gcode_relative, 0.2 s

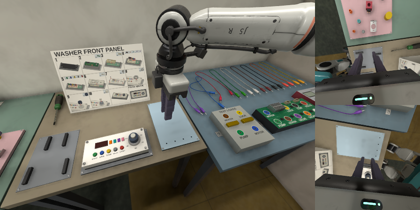R 437 -16 129, 0 1 -100, -95 -31 -1, 26. L 300 468 147, 0 0 -100, 95 31 0, 38. Base. Camera 151 3 448, 71 3 -70, 4 -100 0

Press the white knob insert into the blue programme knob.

T1 G91 G1 X20.3 Y-39.4 Z6.6
